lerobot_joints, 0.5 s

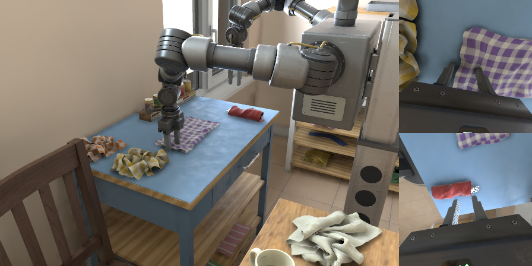R joints 115 27 -117 110 -69 16 80, 501 -210 923, 0 0 -100, 100 1 0, 30. L joints 99 20 -127 87 -54 11 -22, 570 197 774, 1 -5 -100, 0 -100 5, 50. Torso joints 655. Base. Camera -118 1179 1385, 45 -78 -43, -87 -50 -1
{"right_j1.pos": 115.4, "right_j2.pos": 27.4, "right_j3.pos": -116.7, "right_j4.pos": 109.9, "right_j5.pos": -69.0, "right_j6.pos": 16.2, "right_j7.pos": 79.9, "right_grip.pos": 27, "left_j1.pos": 99.0, "left_j2.pos": 19.7, "left_j3.pos": -127.1, "left_j4.pos": 87.1, "left_j5.pos": -53.6, "left_j6.pos": 10.9, "left_j7.pos": -21.6, "left_grip.pos": 45, "t1.pos": 654.8, "forward.pos": 0.0, "left.pos": 0.0, "turn_left.pos": 0.0}

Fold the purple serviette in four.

{"right_j1.pos": 115.4, "right_j2.pos": 27.4, "right_j3.pos": -116.8, "right_j4.pos": 109.8, "right_j5.pos": -69.0, "right_j6.pos": 16.2, "right_j7.pos": 79.7, "right_grip.pos": 27, "left_j1.pos": 98.7, "left_j2.pos": 19.4, "left_j3.pos": -126.9, "left_j4.pos": 86.7, "left_j5.pos": -53.5, "left_j6.pos": 11.1, "left_j7.pos": -21.5, "left_grip.pos": 35, "t1.pos": 654.5, "forward.pos": 0.1, "left.pos": 0.0, "turn_left.pos": 0.0}
